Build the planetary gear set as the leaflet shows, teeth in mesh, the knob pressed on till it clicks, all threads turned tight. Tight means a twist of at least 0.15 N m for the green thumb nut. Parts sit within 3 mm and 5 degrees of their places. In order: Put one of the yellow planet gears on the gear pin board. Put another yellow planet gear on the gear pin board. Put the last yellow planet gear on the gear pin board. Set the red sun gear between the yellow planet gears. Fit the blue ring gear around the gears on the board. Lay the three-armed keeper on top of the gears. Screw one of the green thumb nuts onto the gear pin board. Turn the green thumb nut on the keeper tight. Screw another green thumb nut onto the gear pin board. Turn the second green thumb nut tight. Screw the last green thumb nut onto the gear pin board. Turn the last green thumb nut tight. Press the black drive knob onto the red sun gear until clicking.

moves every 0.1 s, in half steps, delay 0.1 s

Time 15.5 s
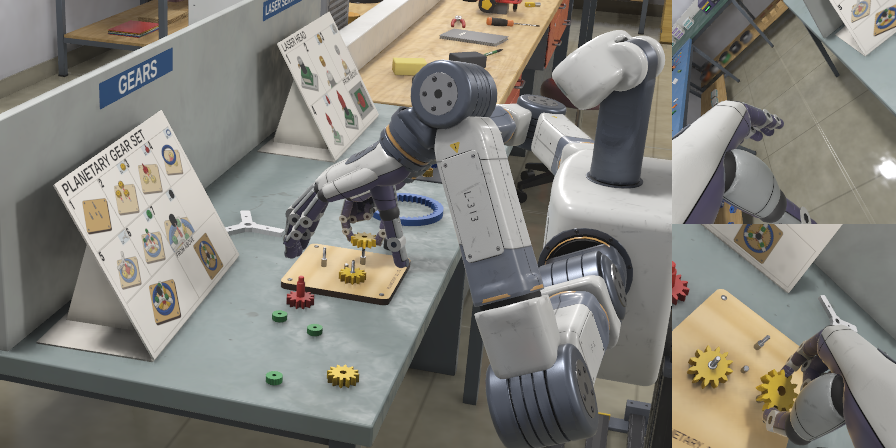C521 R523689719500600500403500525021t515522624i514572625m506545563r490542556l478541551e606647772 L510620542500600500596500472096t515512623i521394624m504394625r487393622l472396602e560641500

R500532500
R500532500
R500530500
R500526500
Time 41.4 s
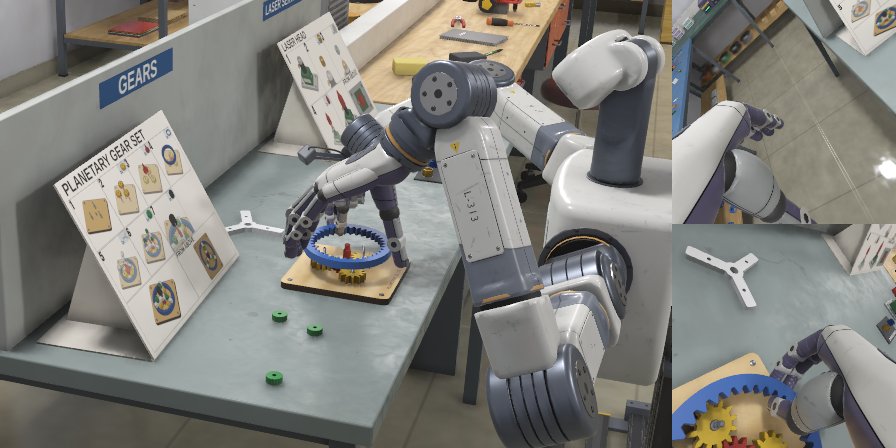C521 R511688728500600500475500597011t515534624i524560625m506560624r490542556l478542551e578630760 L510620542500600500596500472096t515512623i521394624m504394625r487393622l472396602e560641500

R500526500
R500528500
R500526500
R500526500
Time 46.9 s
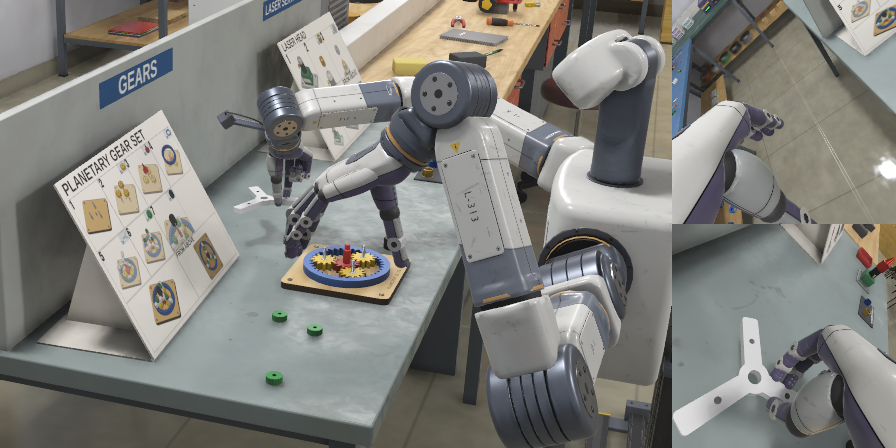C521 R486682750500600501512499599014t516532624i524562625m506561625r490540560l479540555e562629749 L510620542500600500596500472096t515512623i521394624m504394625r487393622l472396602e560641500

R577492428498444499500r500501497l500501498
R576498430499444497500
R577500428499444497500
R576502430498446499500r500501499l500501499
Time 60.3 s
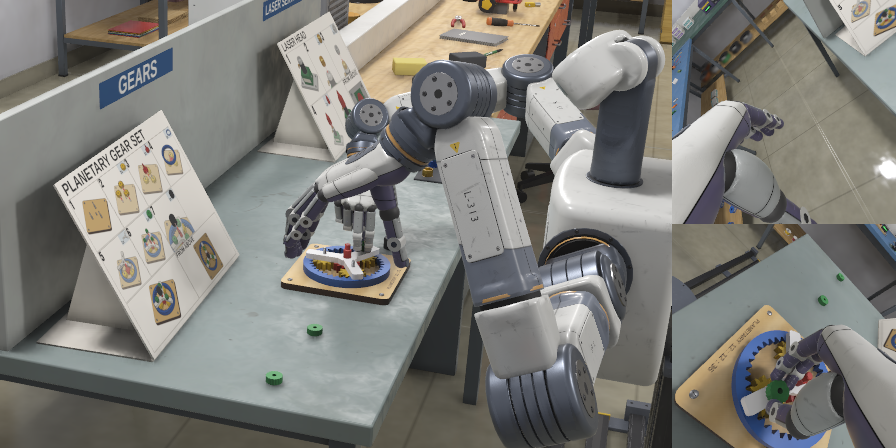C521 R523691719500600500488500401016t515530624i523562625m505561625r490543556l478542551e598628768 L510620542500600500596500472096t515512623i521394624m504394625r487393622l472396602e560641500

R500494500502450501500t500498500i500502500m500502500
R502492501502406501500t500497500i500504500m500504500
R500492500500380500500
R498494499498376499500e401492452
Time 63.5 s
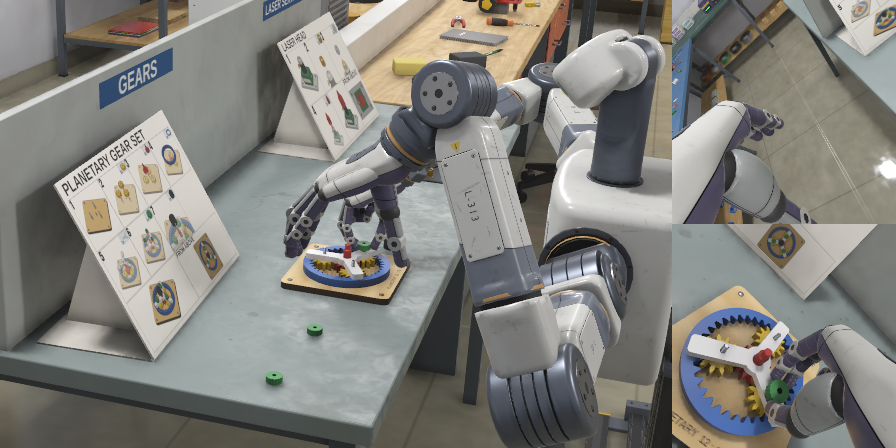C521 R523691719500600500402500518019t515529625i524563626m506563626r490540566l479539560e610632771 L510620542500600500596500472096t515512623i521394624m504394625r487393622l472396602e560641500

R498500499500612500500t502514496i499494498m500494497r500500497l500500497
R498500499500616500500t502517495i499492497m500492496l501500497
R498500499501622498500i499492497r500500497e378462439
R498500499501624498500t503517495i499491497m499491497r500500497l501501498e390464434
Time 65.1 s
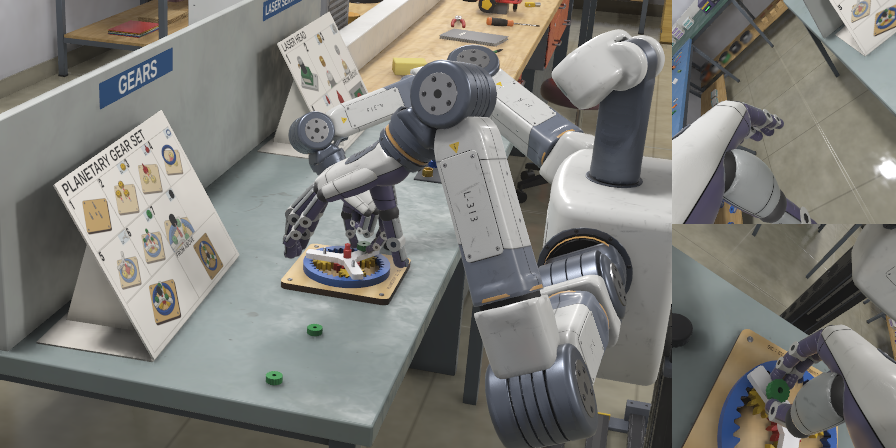C521 R523691719500600500588500453017t515530624i524562625m506562625r490542556l478541552e570622753 L510620542500600500596500472096t515512623i521394624m504394625r487393622l472396602e560641500

R500500500500622500500e589526559
R502500501499624502500
R502500501499624502500e611528551
R500500500499592502500
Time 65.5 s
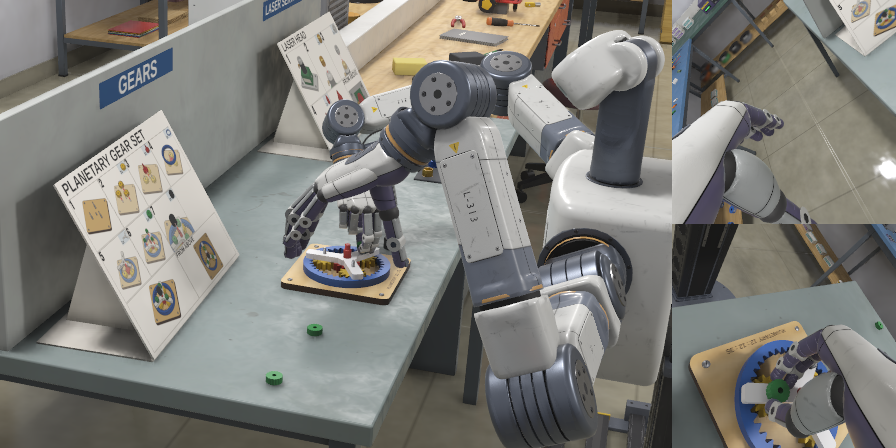C521 R523691719500600501519501402017t515530624i523562625m506562625r490542556l478541552e587626764 L510620542500600500596500472096t515512623i521394624m504394625r487393622l472396602e560641500

R500500500497546501500e545516517
hold
hold
hold
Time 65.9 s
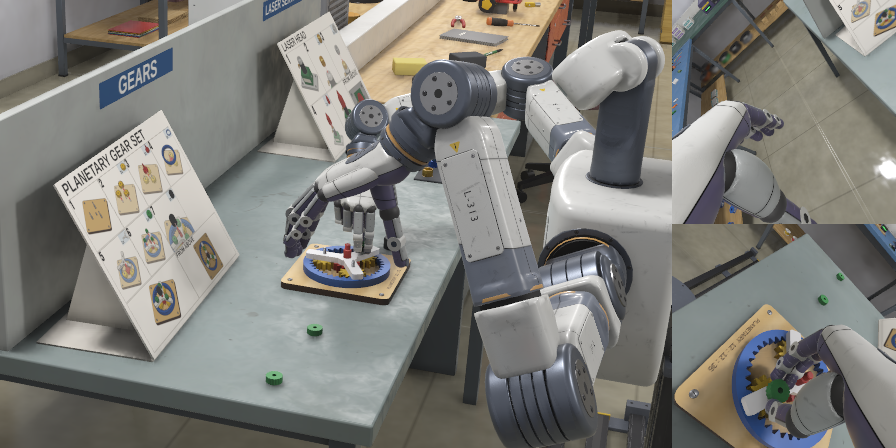C521 R523692719500600499488499401017t515530624i523562625m506562625r490542556l478541552e598629768 L510620542500600500596500472096t515512623i521394624m504394625r487393622l472396602e560641500

R500498500t502512497i499494498m500495498r500501500l500501499
R500498500502492501500t500503499i500498499m500498499l500501500
R500494500502450501500t500499500i500501500m500501500r500499500l500500501
R500490500500406500500t500497500i500503500m500503500r500499500l500499501
R498490499500382500500t500497500i500503500m500503500
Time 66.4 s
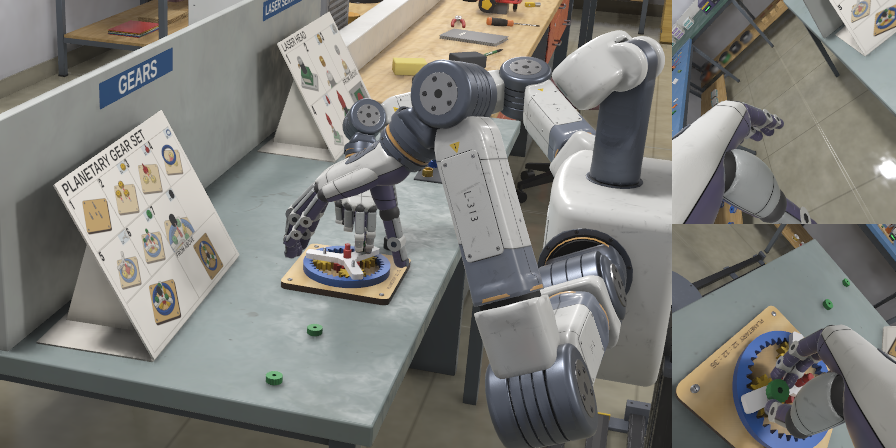C521 R523691719500600500502500400019t515529624i524563625m506563625r490542556l478542552e595629767 L510620542500600500596500472096t515512623i521394624m504394625r487393622l472396602e560641500

R498494499501378498500
R500496500501376498500i500502500r500500501e411492450
R501498498501376498500m500501500r500499504l500500502
R501500498503376499500l500500503e438482453
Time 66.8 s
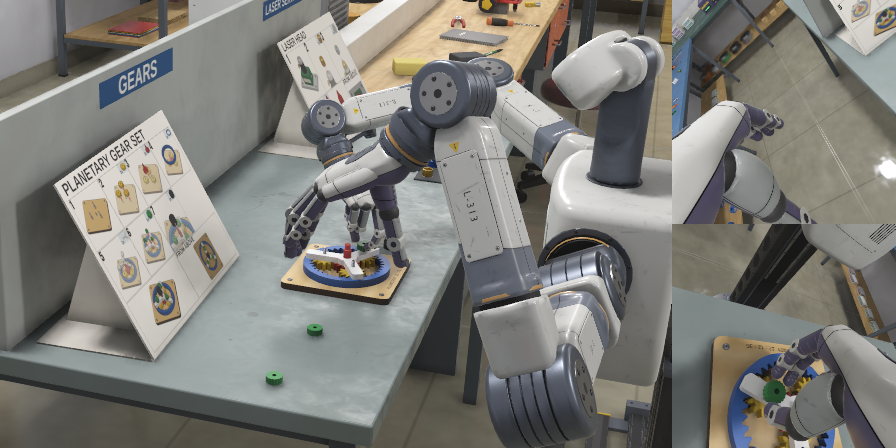C521 R523690719500600500577500436025t515526624i524566625m506566625r490541557l478541552e576629759 L510620542500600500596500472096t515512623i521394624m504394625r487393622l472396602e560641500

R500502500502376501500m500501500r500499507l501499504e452466452
R500500500502376501500l501500503e469448454
R502498501503376499500r500500504e484450464
R502498501503376499500r500500502l500500502
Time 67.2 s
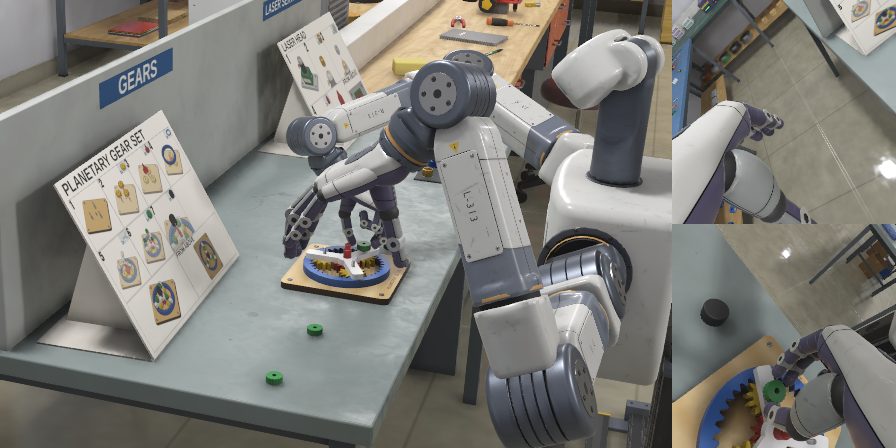C521 R523690719499600499600501508026t515526624i524567625m506567625r490540563l478540556e566622750 L510620542500600500596500472096t515512623i521394624m504394625r487393622l472396602e560641500

R499500502500376500500
R499500502500376500500r500500501
R500500500502378501500
R501500498502378501500l501499501
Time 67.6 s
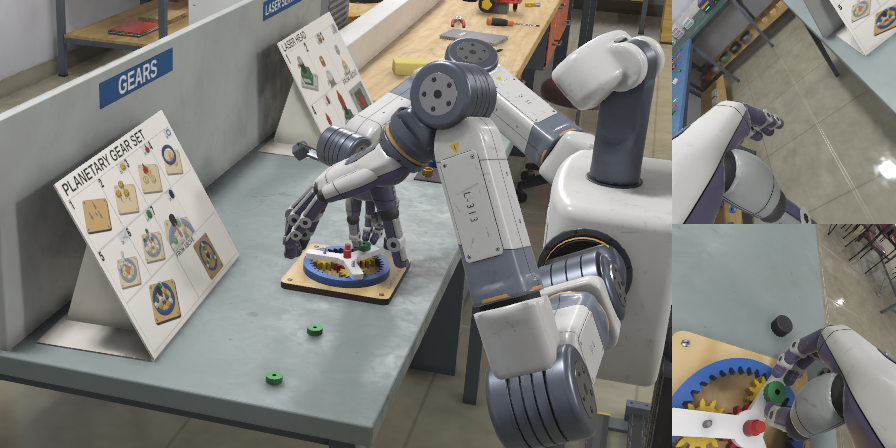C521 R523690719500600499547500588026t515526624i524567625m506567625r490540566l478540558e568618749 L510620542500600500596500472096t515512623i521394624m504394625r487393622l472396602e560641500

R500500500500376500500e570498547
R502500501500376500500
R502500501500378500500l500500501
R502504501500380500500e615538560
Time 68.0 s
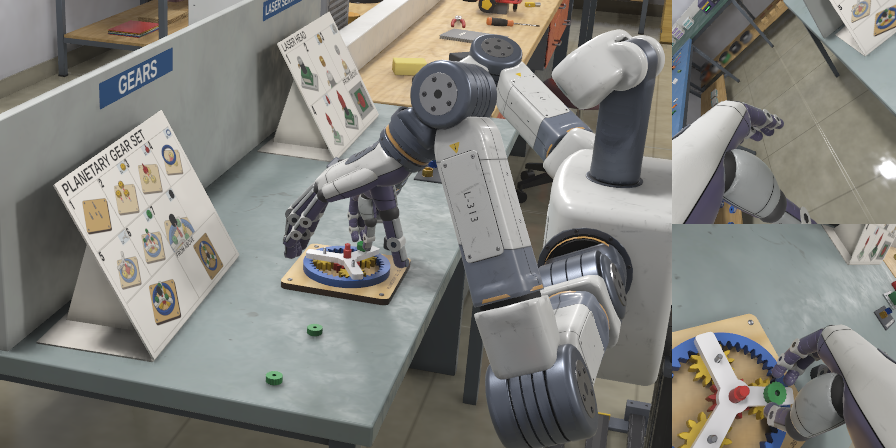C521 R523689719500600500461500592026t515526624i524567625m506567625r490540566l479539559e582618758 L510620541500600500596500472096t515512623i521394624m504394625r487393622l472396602e560641500

R500506500497382501500
R500508500497392501500
R502508501497400501500
R499508502499418502500
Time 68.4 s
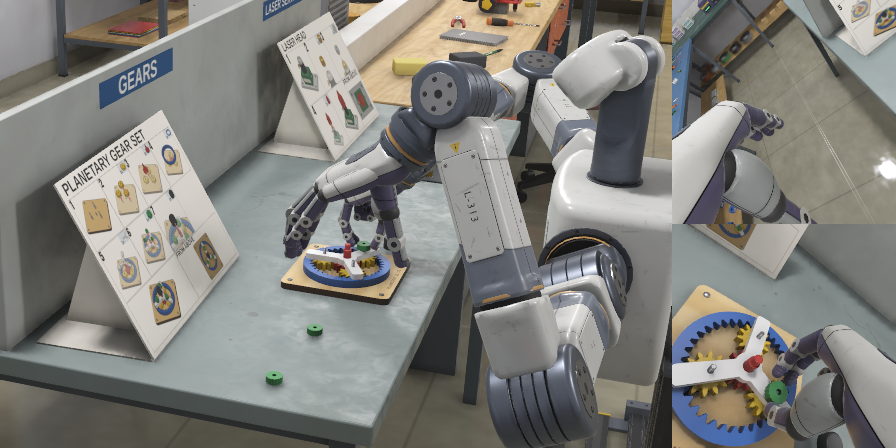C521 R523690719501600501406500534026t515526624i524567625m506567625r490540566l478539560e604627769 L510620542500600500596500472096t515512623i521394624m504394625r487393622l472396602e560641500

R499504502498454504500
R499502502497486501500
hold
hold
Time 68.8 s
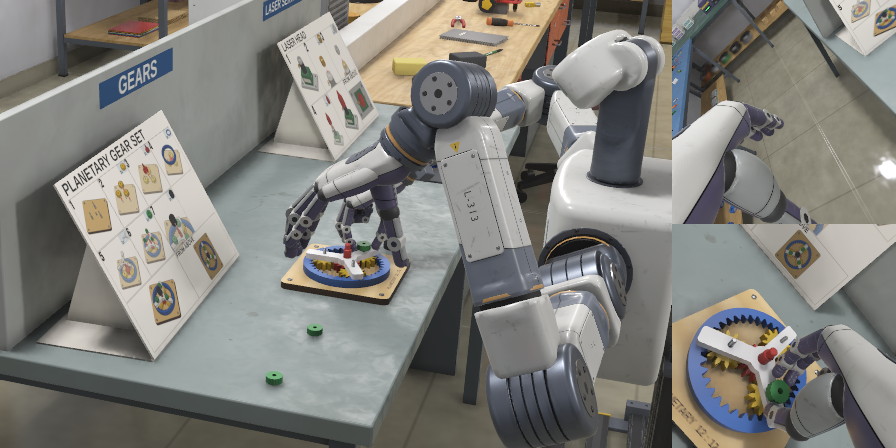C521 R523691719499600501400499496026t515526624i524567625m506567625r490540566l478539560e613633772 L510620542500600500596500472096t515512623i521394624m504394625r487393622l472396602e560641500

R500502500500504500500t500503500i500496500m500496500
R500502500500514500500t500505500i500495500m500495500
R500502500500546500500i500495500m500495500e470498497
R500500500500578500500t500499500i500494500m500495500e440494491
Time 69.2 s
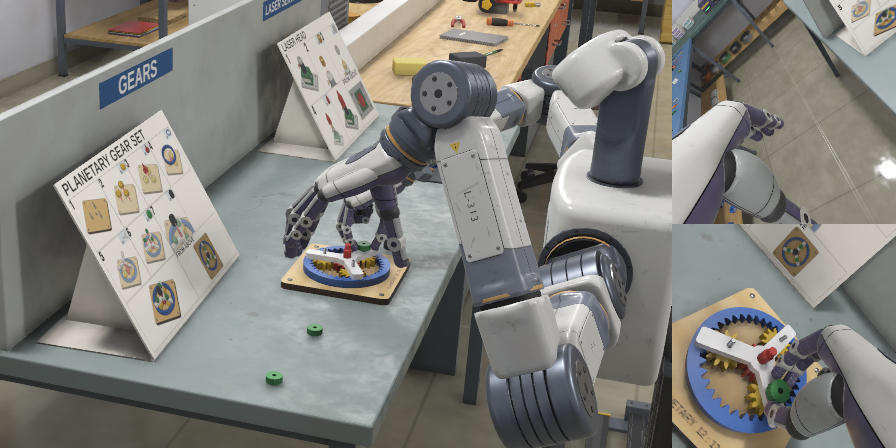C521 R523692719500600500400500500021t515528624i524564626m506564625r490540566l478539560e612633771 L510620542500600500596500472096t515512623i521394624m504394625r487393622l472396602e560641500

R498500499498602499500t500502499i500498499m500498499
R498500499500616500500t501509498i499495498m500496498r500501498l501500498
R501500498501622498500t502517495i498494497m499494496r500500497e372450447
R501500498501624498500t503519495i498493498m499492497l501500497
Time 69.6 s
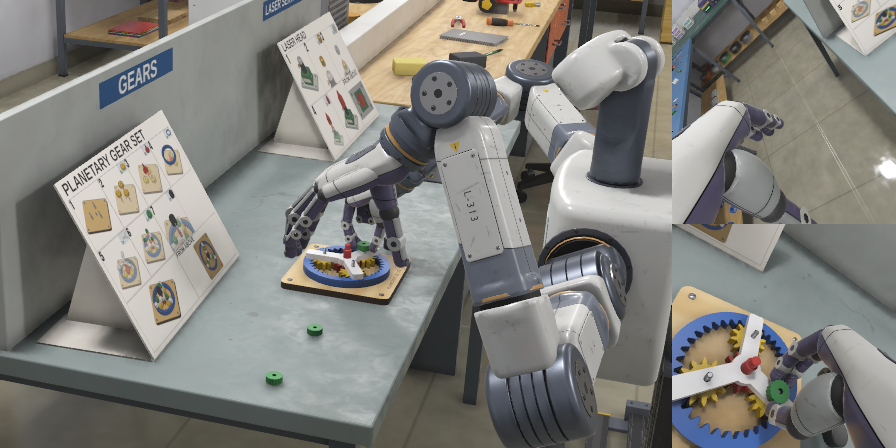C521 R523692719500600499415500553019t514528624i524562626m506562626r490540566l478539560e596629768 L510620542500600500596500472096t515512623i521394624m504394625r487393622l472396602e560641500

R498500499503624499500i498492498r500500497e392462435
R500500500503624499500m500492497r500500497l500500498e409452427
R500500500501624498500t503516495r500500497l500500498e429444426
R500500500499626497500r500500497l500500498e445466443
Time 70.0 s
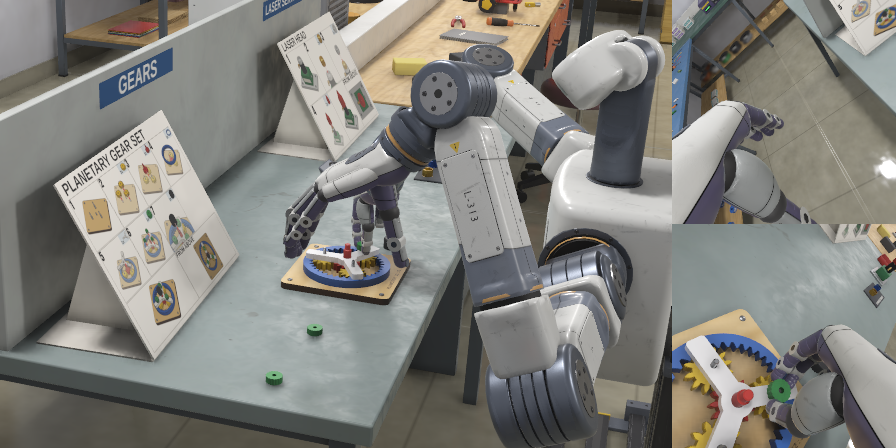C521 R523692719499600500497500600017t514530624i523562625m506562625r490540562l479540556e574621755 L510620542500600500596500472096t515512623i521394624m504394625r487393622l472396602e560641500

R499500502499624497500
R499500502499626497500i499491497r500501497l500501498
R500500500500624500500e487518498
R500500500500624500500
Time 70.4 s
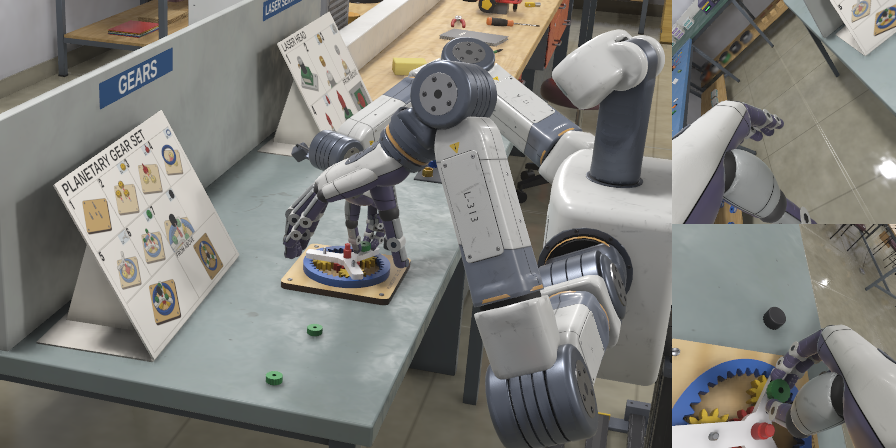C521 R523692719500600500576500565017t515530624i523562626m506562625r490540559l479540554e565618747 L510620541500600500596500472096t515512623i521394624m504394625r487393622l472396602e560641500

R500500500498624499500r500501498l500501498
R499500502497624501500
R499500502499624502500
R502500501500624500500r499502499
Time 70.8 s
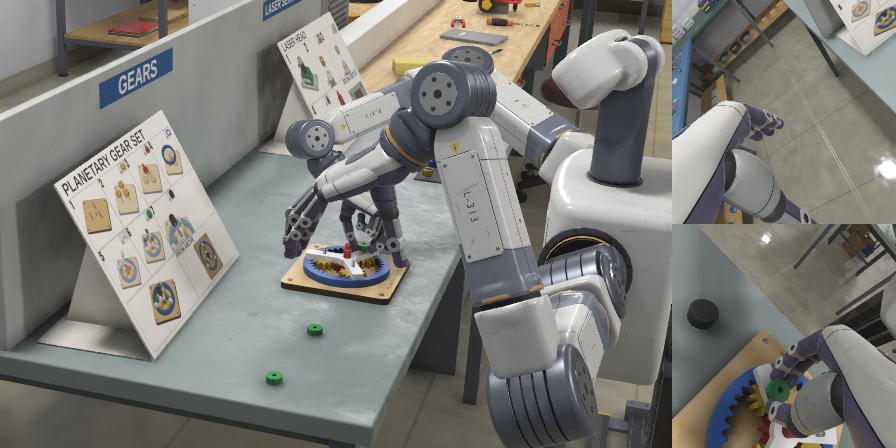C521 R523692719500600500598500482017t515530624i524562625m506562625r490541556l478541551e568622751 L510620542500600500596500472096t515512623i521394624m504394625r487393622l472396602e560641500

R500500500500624500500
R500500500499624502500
R502500501499624502500e604526557
R502500501499622502500
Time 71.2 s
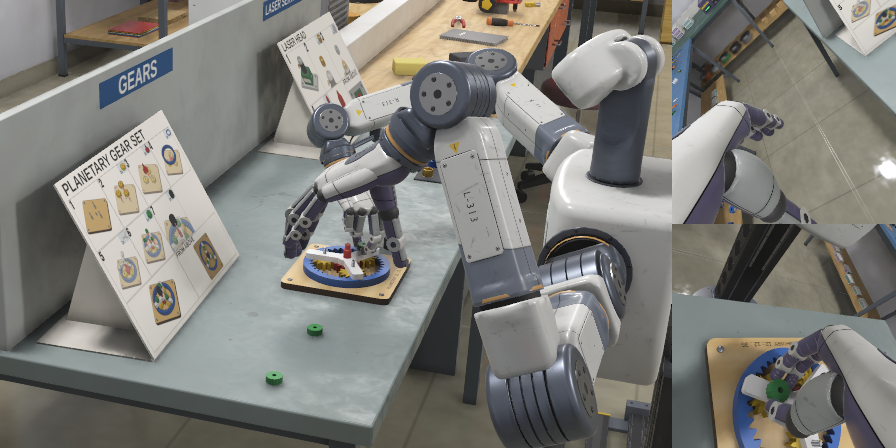C521 R523692719501600501558500418017t515530624i524562625m506562625r490543556l478541551e582625761 L510620542500600500596500472096t515512623i521394624m504394625r487393622l472396602e560641500

R500500500497588501500
R500498500497540501500
hold
hold
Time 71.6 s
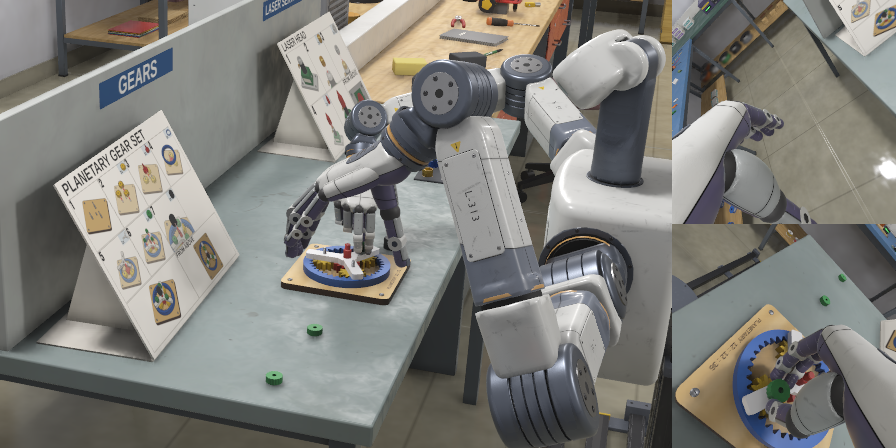C521 R523692719501600499489499401017t515530624i524562625m506562625r490543556l478541551e597628768 L511620542500600500596500472096t515512623i521394624m504394625r487393622l472396602e560641500

hold
Rt501511497i499494498m500495498
R501498498502492501500t500503500i500499500m500499500
R500494500502452501500t500498500i500502500m500501500
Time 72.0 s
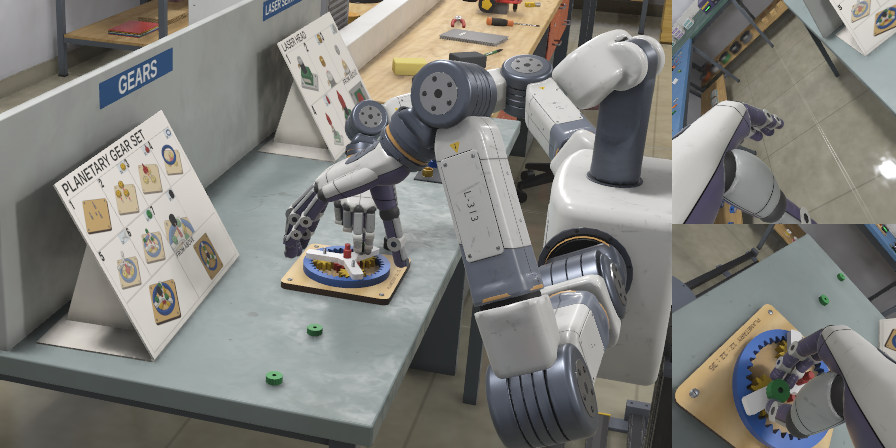C521 R523692719500600499489500401017t515530624i524562625m506562625r490543556l478541551e598628768 L510620542500600500596500472096t515512623i521394624m504394625r487393622l472396602e560641500

R500490500500406500500t500497500i500504500m500504500
R498490499500380500500
R498494499500376500500t500498500
R500496500501376498500i500501500m500501500r500498502l500499501e412490449
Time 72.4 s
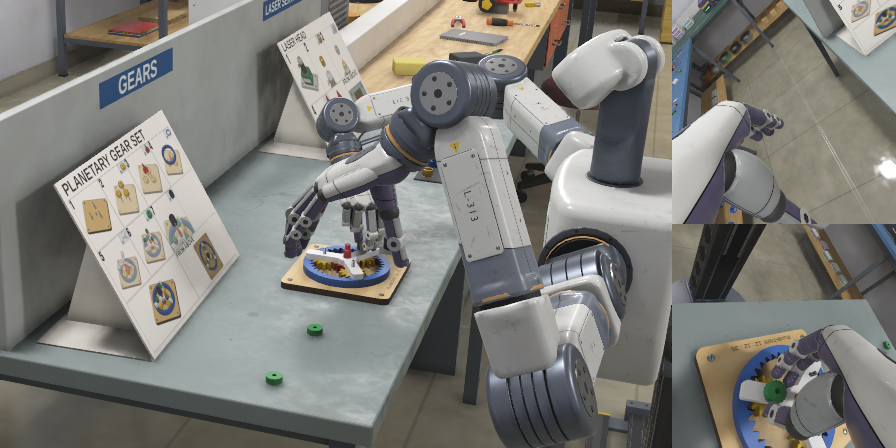C521 R523690719499600500553500415024t515527624i524566625m506566625r490543556l478541551e585628763 L510620542500600500596500472096t515512623i521394624m504394625r487393622l472396602e560641500

R501498498501378498500m500501500r500499504l501497503
R501500498503378499500r501497505l501498505
R500502500503376499500r500499506l501499503e453474455
R499500502503376499500l500500502e468464460
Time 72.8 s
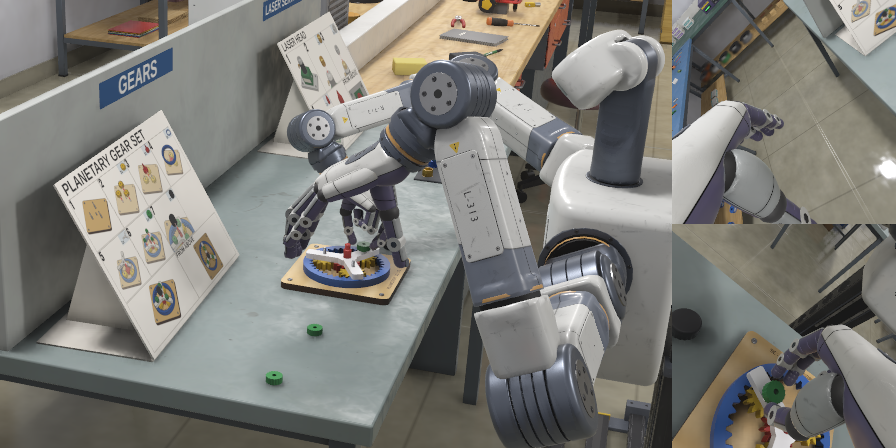C521 R523690719499600499597500476025t515526624i524567625m506567625r490541559l478539554e569627754 L510620542500600500596500472096t515512623i521394624m504394625r487393622l472396602e560641500

R502500501503376499500r500500504l500500502
R502500501500376500500r500500502
R500500500500376500500r500500502l501500502
R499500502502376501500l501500502
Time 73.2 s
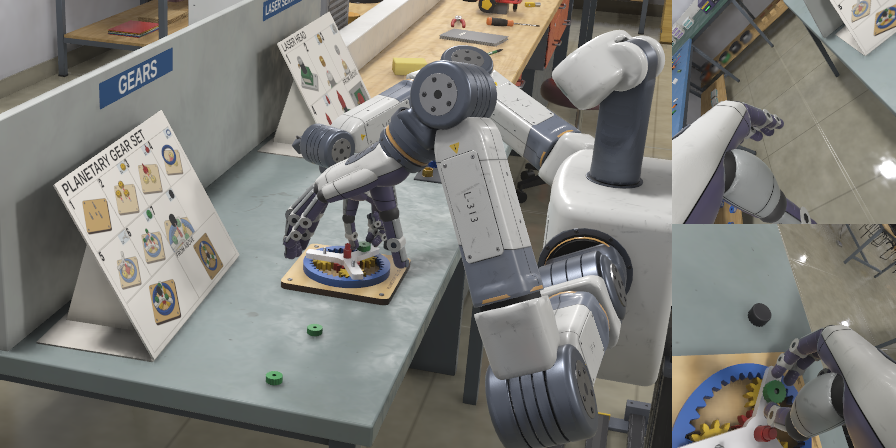C521 R523690719500600499573501568025t515526624i524567625m506567625r490540565l478539557e565622749 L510620541500600500596500472096t515512623i521394624m504394625r487393622l472396602e560641500

R500500500502376501500r500500501e538484523
R500500500500378500500
R503500499500378500500l500500501
R502500501500378500500e588508553
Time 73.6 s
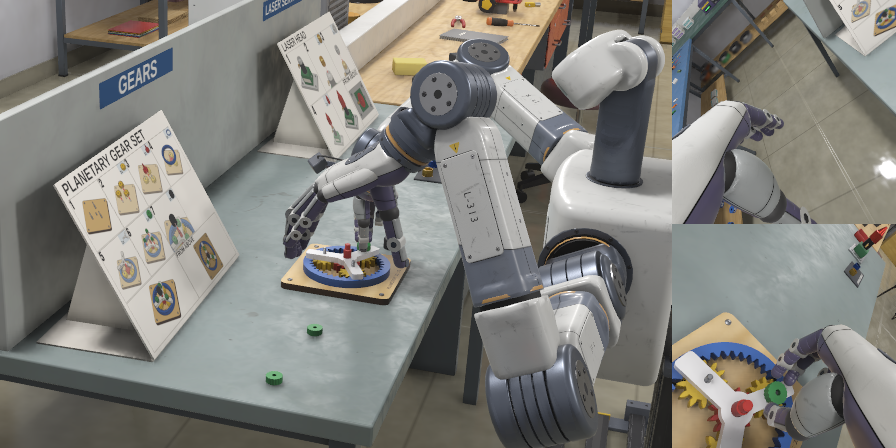C521 R523690719500600500494500600025t515526624i524567625m506567625r490540566l479539559e573619754 L510620541500600500596500472096t515512623i521394624m504394625r487393622l472396602e560641500

R502500501500376500500
R502502501500378500500
R502506501499384502500
R500508500499392502500e610550540
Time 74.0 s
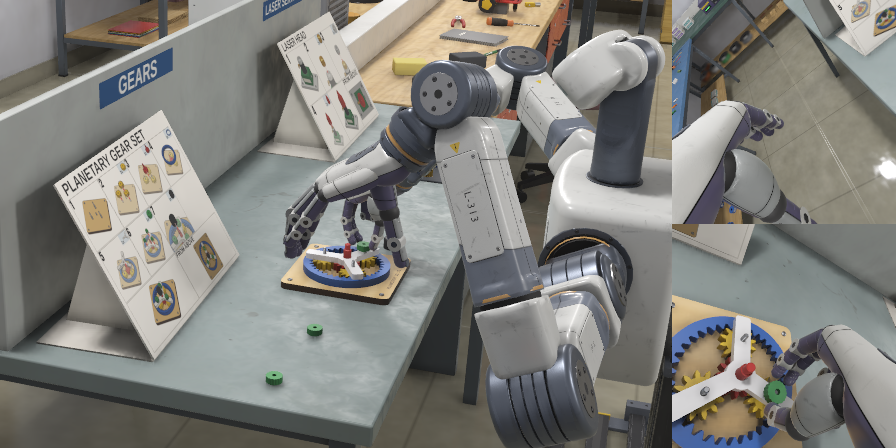C521 R523690719501600501419500559025t515526624i524567625m506567625r490540566l479539560e593624765 L510620542500600500596500472096t515512623i521394624m504394625r487393622l472396602e560641500

R500510500497400501500e593546527
R497506501497418501500e566534516
R499504502497454501500
R499502502
